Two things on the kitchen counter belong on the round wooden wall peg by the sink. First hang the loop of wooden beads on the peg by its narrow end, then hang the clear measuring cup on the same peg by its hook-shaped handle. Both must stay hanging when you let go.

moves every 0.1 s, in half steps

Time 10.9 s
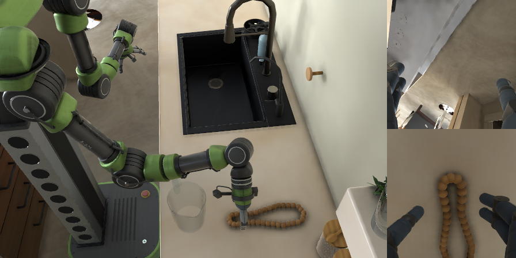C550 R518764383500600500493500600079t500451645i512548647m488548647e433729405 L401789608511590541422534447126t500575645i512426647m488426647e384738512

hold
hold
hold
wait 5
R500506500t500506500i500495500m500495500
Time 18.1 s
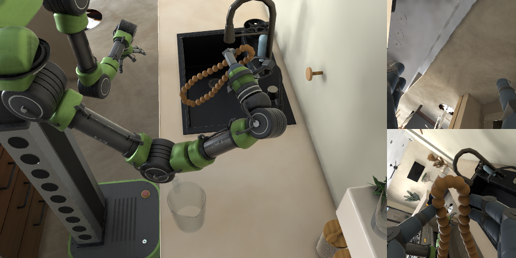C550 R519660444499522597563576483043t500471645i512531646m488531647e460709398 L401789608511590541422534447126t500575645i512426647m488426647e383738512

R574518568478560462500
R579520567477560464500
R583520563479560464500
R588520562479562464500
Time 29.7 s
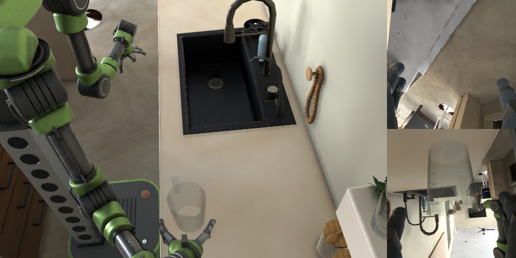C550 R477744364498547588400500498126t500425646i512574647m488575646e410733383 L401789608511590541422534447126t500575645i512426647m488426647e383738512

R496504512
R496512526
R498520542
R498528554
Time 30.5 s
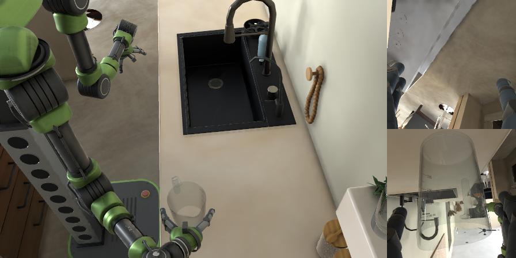C550 R477751377498547588400500498126t500425646i512574647m488575646e405736393 L401789608511590541422534447126t500575645i512426647m488426647e383738512

R497514530
R498508516
hold
hold
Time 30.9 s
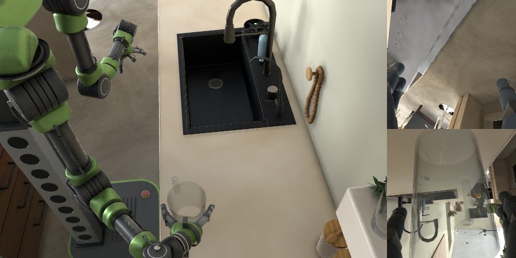C550 R477753381498547588400500498126t500425646i512574647m488575646e403737395 L401789608511590541422534447126t500575645i512426647m488426647e383738512

R498500502
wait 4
R500500502
hold
hold
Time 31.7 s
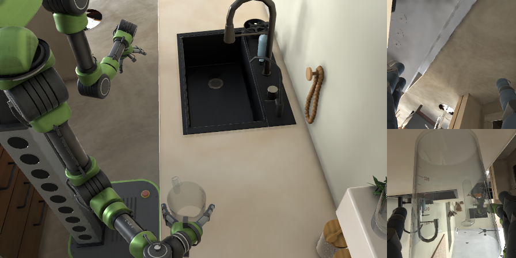C550 R477754382498547588400500498126t500425646i512574647m488575646e403737396 L401789608511590541422534447126t500575645i512426647m488426647e383738512

hold
Rt500504500i500496500m500495501
Rt500505500i500495500
Rm500495500
Rt500504499i500496499m500496499
Rt500504499i500496499m500497499
Rt500504500i500496500m500496500
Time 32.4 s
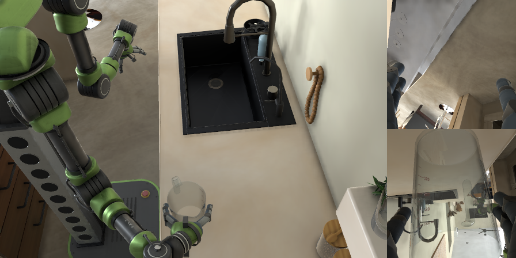C550 R477754382499547588400500498116t500433645i512566646m488566646e403737396 L401789608511590541422534447126t500575645i512426647m488426647e383738512

Rt500505500i500495500m500495500
Rt500505500i500494500m500495500
Rt500505500m500500501
Rt500499500i500495500m500501500
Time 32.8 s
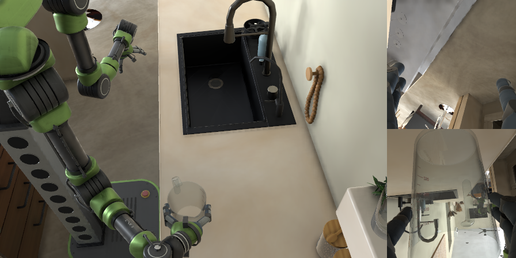C550 R477754382499547588400500498109t500437645i512560646m488564646e403737396 L401789608511590541422534447126t500575645i512426647m488426647e383738512

Rt500502500i500499500m500498500
Rt500509501i500494501m500492501
Rt500517502i500490502m500487502
Rt500520502i500485502m500484502
hold
R498490500t500519502i500484502m500483502
R498482502502500500500i500485501
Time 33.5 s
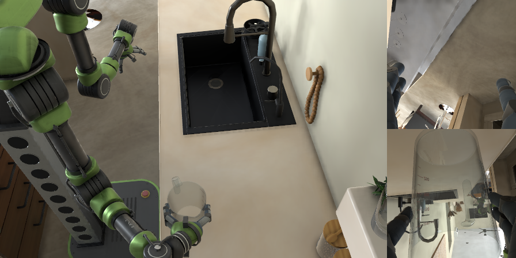C550 R477753382498547588400500498105t500439645i512559647m488563647e403737396 L401789608511590541422534447126t500575645i512426647m488426647e383738512

R499466506506496501500
R502452512512494502500
R509438524519486505500
R515430533529482507500
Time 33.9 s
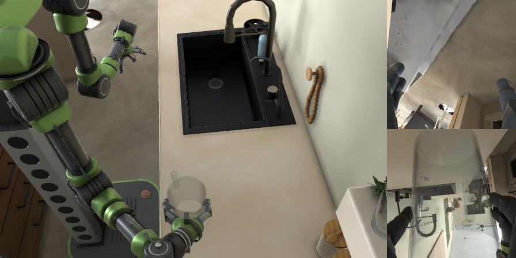C550 R478747384495542590400499495105t500439645i512559647m488563647e404736394 L401789608511590541422534447126t500575645i512426647m488426647e383738512

R520428543539474510500
R520428552547470513500
R520428554548466514500
R518428553550464516500
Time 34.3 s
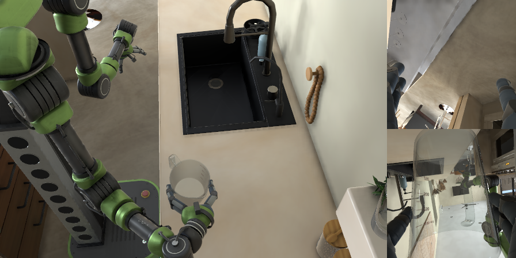C550 R481734392478519596402495478105t500439645i512559647m488563647e411735390 L401789608511590541422534447126t500575645i512426647m488426647e383738512

R516426551550462516500
R515426549548460516500
R515426547548460516500
R511428544546458515500
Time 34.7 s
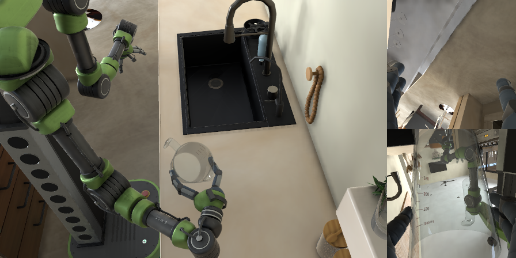C550 R483722400456490589411496455105t500439645i512559647m488563647e420732389 L401789608511590541422534447126t500575645i512426647m488426647e383738512

R512428542546458517500
R510430542544458517500
R510432540544458515500
R508434540544458515500
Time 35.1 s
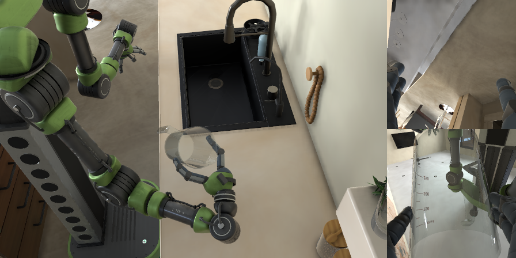C550 R485709406438464570424503435105t500439645i512559647m488563647e427730391 L401789608511590541422534447126t500575645i512426647m488426647e384738512

R508436538544456515500
R509438536544456515500
R511440534542454515500
R511444532542454515500
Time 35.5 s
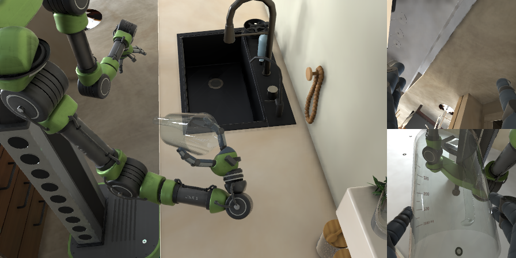C550 R487699412428444541443516420105t500439645i512559646m488563647e433728396 L401789608511590541422534447126t500575645i512426647m488426647e384738512

R512446530543454513500
R512450530543454513500
R512452528541454512500
R514452528541452510500
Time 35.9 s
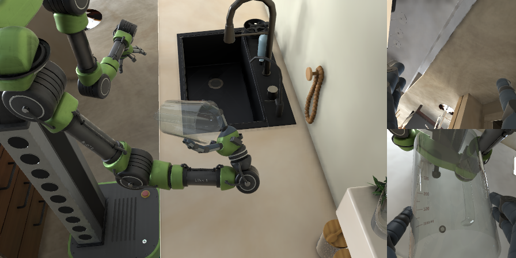C550 R489690416426433505464533413105t500439645i512559646m488563647e438726404 L401789608511590541422534447126t500575645i512426647m488426647e383738512

R514456526541452510500
R516458525539452508500
R518460525539450508500
R518462525540450506500
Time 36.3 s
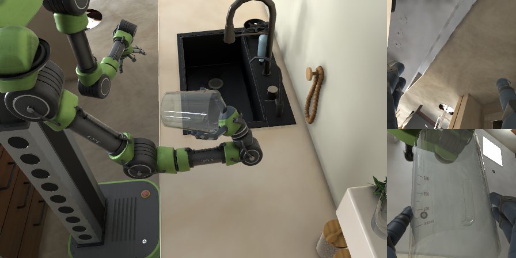C550 R492683419432433470486552416105t500439645i512559646m488563647e441724412 L401789609511590541422534447126t500575645i512426647m488426647e383738512

R518464525540450504500
R521466523538450502500
R523470524538450500500
R523470524538450500500
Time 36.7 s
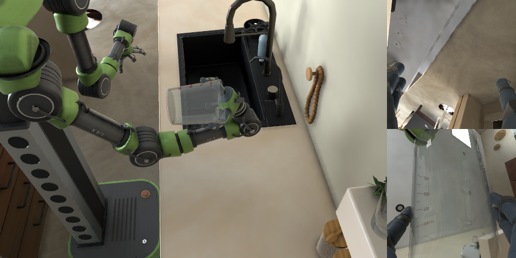C550 R496678422445441441506568427105t500439645i512559646m488563647e444721421 L401789609511590541422534447126t500575645i512426647m488426647e383738512

R525472524539450498500
R525474524539450496500
R527476524539450494500
R529478525539450494500
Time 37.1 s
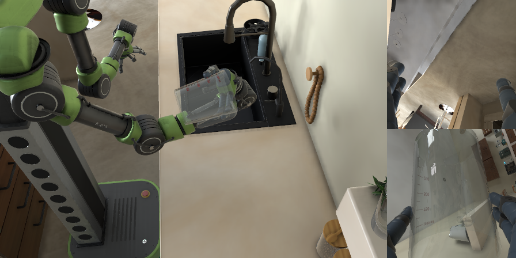C550 R501674426468461414527583452105t500439645i512559646m488563647e445718431 L401789609511590541422534447126t500575645i512426647m488426647e383738512

R531478525540452492500
R532480527542452490500
R534482528542452488500
R536484528542452488500
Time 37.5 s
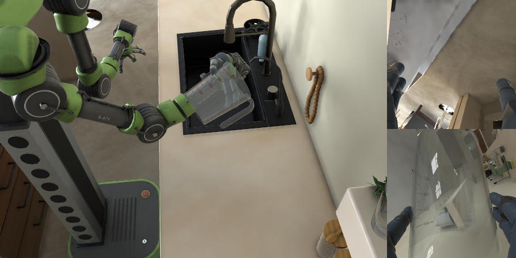C550 R508671431493484402542589482105t500439645i512559646m488563647e447714439 L401789609511590541422534447126t500575645i512426647m488426647e383738512

R538486528542454488500
R540488528543454486500
R544490529543456486500
R546492531543456484500
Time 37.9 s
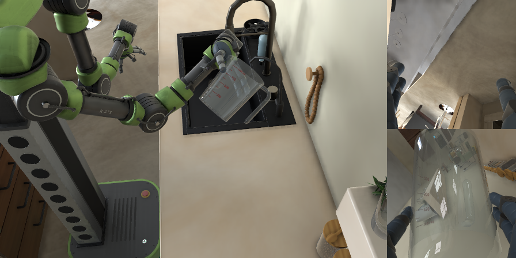C550 R515670435516505401548587512105t500439645i512559646m488563647e447710446 L401789609511590541422534447126t500575645i512426647m488426647e383738512

R548492532543456484500
R549494534543456484500
R553496535545456485500
R555500537545458485500
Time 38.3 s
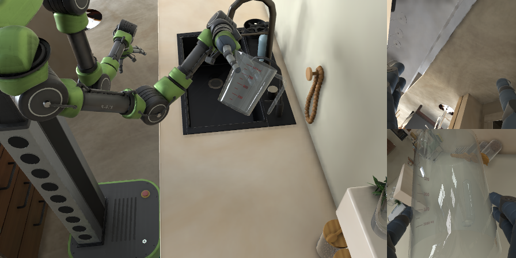C550 R525670442544528415547573549105t500439645i512559646m488563647e448706451 L401789609511590541422534447126t500575645i512426647m488426647e383738512

R557502539545458485500
R558504541545458485500
R560506542547458485500
R560508544547458485500
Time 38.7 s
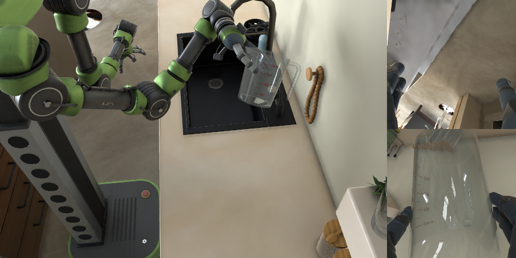C550 R536671450565543438538553576105t500439645i512559646m488563647e450703453 L401789609511590541422534447126t500575645i512426647m488426647e383738512

R558510545549460485500
R555510547549460485500
R553508551549462485500
R551508552549464485500
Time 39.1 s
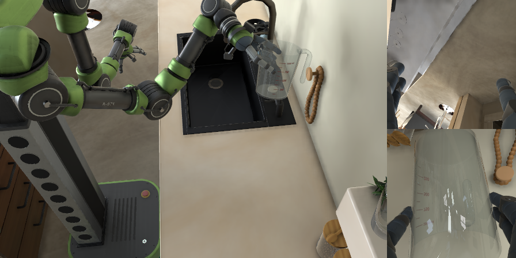C550 R546674459580551468521526594105t500439645i512559646m488563647e451703452 L401789609511590541422534447126t500575645i512426647m488426647e383738512

R549508552549466485500
R545508547546468489500
R540508541538474490500
R536508530530480492500
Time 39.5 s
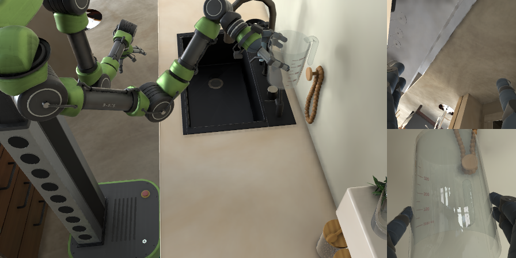C550 R555675468587549497504500600105t500439645i512559646m488563647e453703449 L401789609511590541422534447126t500575645i512426647m488426647e383738512

R528508518519488495500
R519506509
hold
R502498498502498500500
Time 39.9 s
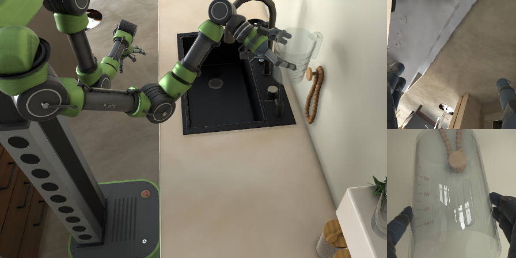C550 R559677471588548505499491600105t500439645i512559646m488563647e454702448 L401789609511590541422534447126t500575645i512426647m488426647e383738512

hold
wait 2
R498498498
hold
R498500498
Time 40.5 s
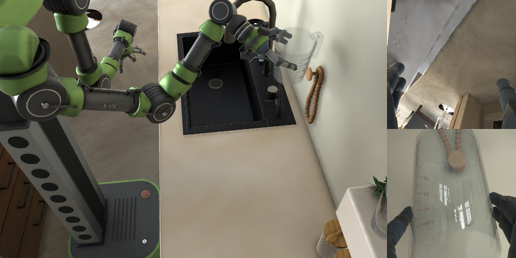C550 R560677471588548506498491600105t500439645i512559646m488563647e454702448 L401789609511590541422534447126t500575645i512426647m488426647e383738512

R498504498500502498500
R500512498
R502522500499502496500
R502532500
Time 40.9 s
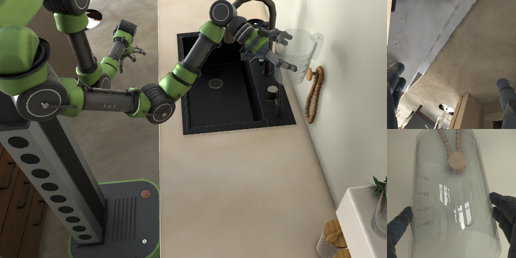C550 R560679471588547505499491600105t500439645i512559646m488563647e453703448 L401789609511590541422534447126t500575645i512426647m488426647e383738512

R502540502
R500546502
R498548502
R496552499502498500500
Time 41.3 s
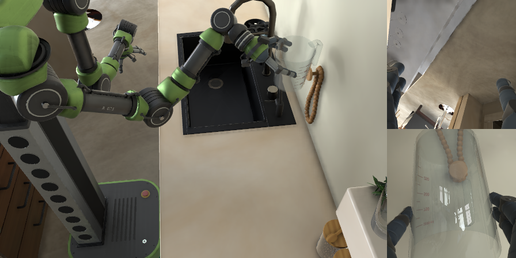C550 R561686472589546504499492600105t500439645i512559646m488563647e451706447 L401789609511590541422534447126t500575645i512426647m488426647e383738512

R496556497506496499500
R499558494510494500500
R500562490512492498500
R500562488516490498500
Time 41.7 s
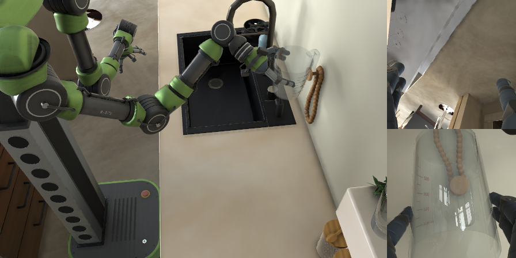C550 R561695472588546508497488599105t500439645i512559646m488563647e448711443 L401789609511590541422534447126t500575645i512426647m488426647e383738512

R500562486518488499500
R500554486522486499500
R502546486527486498500
R502538486529484496500
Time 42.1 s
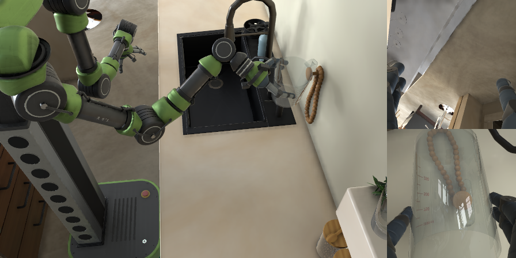C550 R561706470588543521489476596105t500439645i512559646m488563647e444717437 L401789609511590541422534447126t500575645i512426647m488426647e383738512

R504532488531484497500
R504530490531486495500
R503528494530490490500
R502530498524496486500
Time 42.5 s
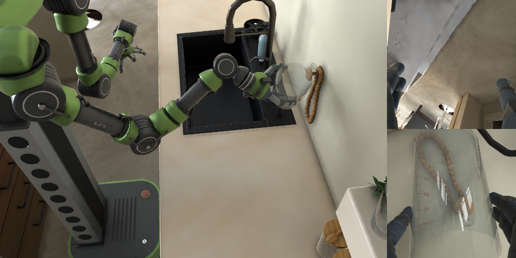C550 R562711469587536535481460589105t500439645i512559646m488563647e441721431 L401789609511590541422534447126t500575645i512426647m488426647e383738512

R502528502521502479500
R501524504517504478500
R499518506513504482500
R499510504508504487500
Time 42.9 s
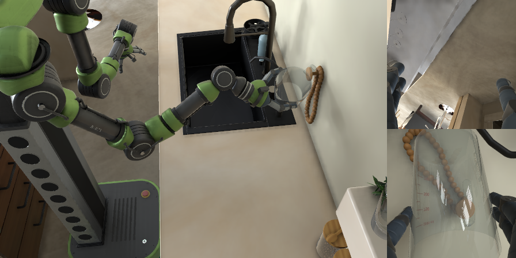C550 R563715470590522537477453585105t500439645i512559646m488563647e436725429 L401789609511590541422534447126t500575645i512426647m488426647e384738512

R498504500505502493500
hold
hold
hold
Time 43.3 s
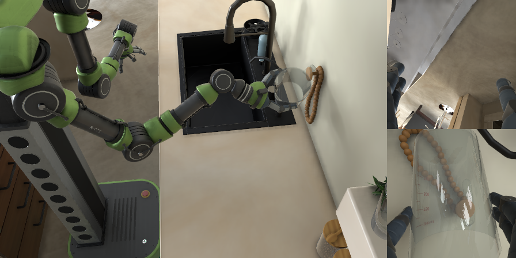C550 R563716471591519537476452584105t500439645i512559646m488563647e435725428 L401789609511590541422534447126t500575645i512426647m488426647e384738512

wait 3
R499496496
hold
hold
Rt500509501i500492501m500491501
Rt500499500i500500501m500499500
Rt500498500i500502500m500502500
Rt500498500i500503500m500503500
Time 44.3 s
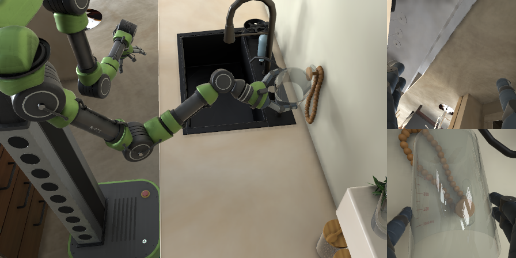C550 R563716470591519537476452584109t500437645i512560647m488564646e435725428 L401789609511590541422534447126t500575645i512426647m488426647e383738512

Rt500497500i500504500m500504500
Rt500493500i500509500m500507500
Rt500489500i500512500m500508500
hold
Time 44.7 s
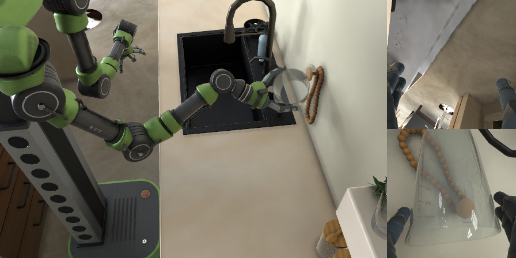C550 R563716470591519537476452584121t500431645i512567647m488570646e435725428 L401789609511590541422534447126t500575645i512426647m488426647e384738512

hold
hold
R494498497
R489498494
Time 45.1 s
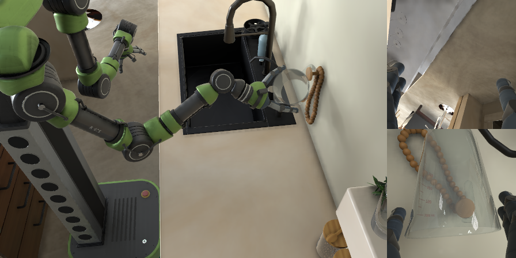C550 R563716470591519537476452584126t500424645i512574647m488575646e435725428 L401789609511590541422534447126t500575645i512426647m488426647e384738512

R478494488
R464492484
R447488478
R432486471
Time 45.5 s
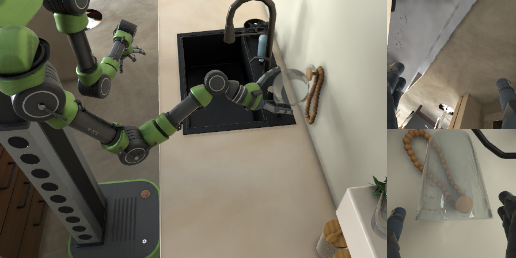C550 R558715468591519537476452584126t500424645i512574647m488575646e431728426 L401789609511590541422534447126t500575645i512426647m488426647e384738512

R418482465
R409480462
R405480461
R409480462
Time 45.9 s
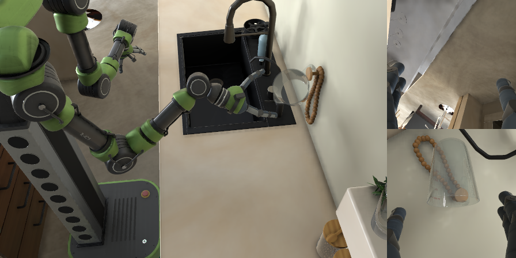C550 R542712462591519537476452584126t500424645i512574647m488575646e421733422 L401789609511590541422534447126t500575645i512426647m488426647e384738512

R422482468
R441486475
R462492484
hold
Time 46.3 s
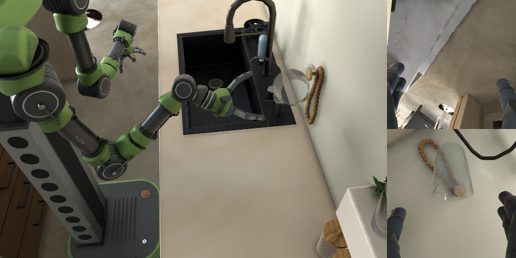C550 R533710458591519537476452584126t500424645i512574647m488575646e413735418 L401789609511590541422534447126t500575645i512426647m488426647e383738512

R491498495
hold
hold
R498498498
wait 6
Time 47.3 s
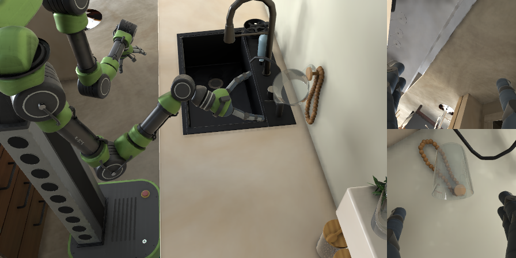C550 R533710458591519537476452584126t500424645i512574647m488575646e412735417 L401789609511590541422534447126t500575645i512426647m488426647e384738512

hold
hold
hold
hold
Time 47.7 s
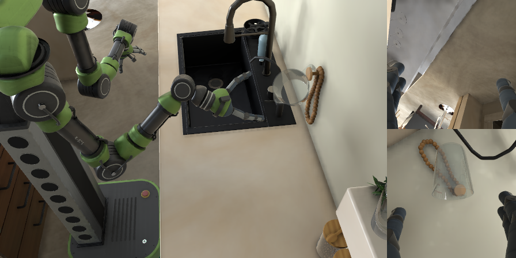C550 R533710458591519537476452584126t500424645i512574647m488575646e412735417 L401789609511590541422534447126t500575645i512426647m488426647e384738512

hold
hold
hold
hold
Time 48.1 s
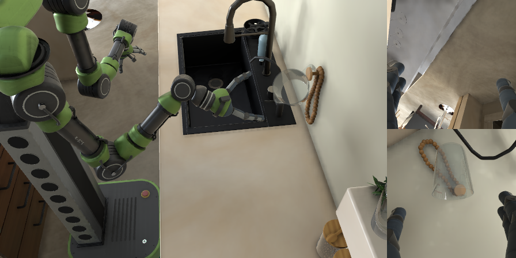C550 R533710458591519537476452584126t500424645i512574647m488575646e412735417 L401789609511590541422534447126t500575645i512426647m488426647e384738512

done
